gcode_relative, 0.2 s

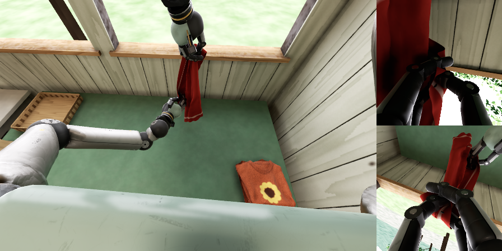R 607 19 510, 35 -25 -90, -24 90 -35, 0, tips 0 9 139, 23 -11 140, 0 18 151, -23 -11 141. L 646 89 239, 94 -27 -20, 27 96 0, 0, tips 0 -1 142, 23 12 140, 0 -14 150, -23 9 142. Base. Head 5 57. Camera 125 8 802, 54 4 -84, 8 -100 0

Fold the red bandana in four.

T1 G91 G1 X-1.3 Y-1.3 Z-2.2 A-0.9 B0.2 C2.6 S0.0
T2 G91 G1 X-2.8 Y7.9 Z1.5 A2.5 B1.2 C-1.4 S0.0
